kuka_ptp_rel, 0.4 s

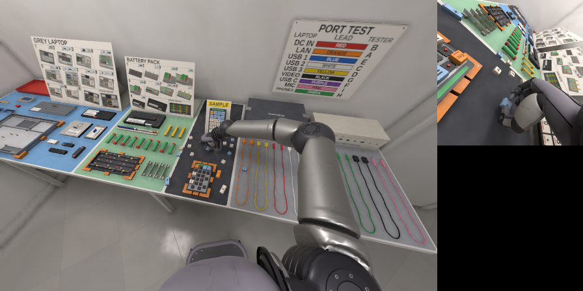R joints 96 30 57 82 -69 -26 -14, 569 -18 19, 0 0 -100, 58 81 0, 6, tips 14 24 91, 15 50 92, 5 37 59, -8 34 52. Torso joints 742. Base. Head -8 52. Camera 126 -12 608, 61 -8 -79, -14 -99 0

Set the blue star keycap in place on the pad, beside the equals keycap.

PTP_REL {A1 -6.55, A2 1.97, A3 13.81, A4 -3.11, A5 13.24, A6 -20.64, A7 -39.15}
GRIP(0.0)
SET_ring({ring_x 0.0, ring_y 1.0, ring_z -1.5})
